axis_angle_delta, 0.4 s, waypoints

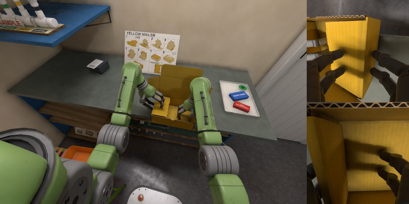R 568 -78 816, 0 2 -100, -3 100 2, 76, tips 18 -46 146, 18 46 146, -18 46 146, -18 -46 147. L 563 114 878, 1 -48 -88, -1 88 -48, 49, tips 19 32 147, 18 -33 146, -18 -33 147, -18 32 146. Base. Head 14 50. Camera 106 20 1460, 62 15 -77, 24 -97 0

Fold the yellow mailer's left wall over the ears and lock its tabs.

right position: -0.1 -0.3 -0.8; rotation: -0.98 0.20 0.01 1.3; gripper: 6.1; thumb: 0.0 0.0 0.0; index: 0.0 -0.7 0.0; middle: 0.0 -0.2 0.1; ring: 0.0 -0.1 0.0
left position: 0.0 -0.4 -0.9; rotation: 1.00 0.01 0.00 13.3; gripper: 4.8; thumb: 0.0 0.0 0.0; index: 0.0 0.1 0.0; middle: 0.0 0.0 0.0; ring: 0.0 0.1 0.0
base: 0.0 0.0 0.0
head: -0.1 -0.1
